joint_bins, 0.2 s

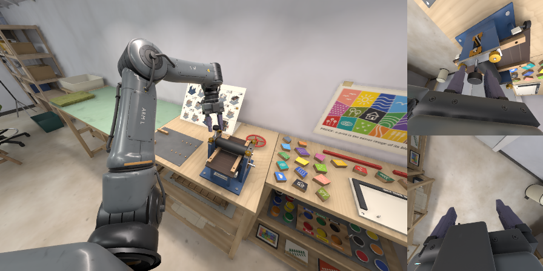R joints -18 139 35 110 -79 45 138, 420 -330 260, 0 0 -100, 0 -100 0, 94. L joints -1 138 -40 82 -51 80 8, 295 634 231, 9 -45 -89, 98 20 0, 44. Torso joints 557. Base. Head 83 36. Camera 171 87 601, 10 80 -59, 99 -12 0

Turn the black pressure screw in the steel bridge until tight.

128 128 128 128 128 128 128 255 137 136 135 145 122 97 136 119 128 128 128 128 128 128
